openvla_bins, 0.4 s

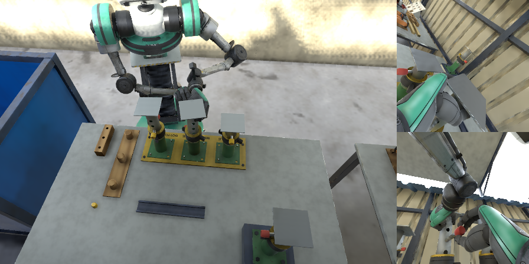R -44 -135 1145, 22 74 -64, -37 -54 -75, 14, tips 15 32 125, 24 63 125, 6 60 125, -10 43 56, -22 42 51. L -30 -68 1001, -51 77 -38, -86 -42 30, 34, tips 15 -22 124, 24 -70 125, 6 -72 125, -10 -43 56, -22 -41 51. Base. Camera 1074, -1 -58 -81

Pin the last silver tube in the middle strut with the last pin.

131 144 116 128 129 129 0 128 128 128 128 128 128 128 128 128 128 128 128 128 128 128 128 128 128 128 128 128 50 128 128 128 128 128 128 128 128 128 128 128 128 128 128 128 128 128 128
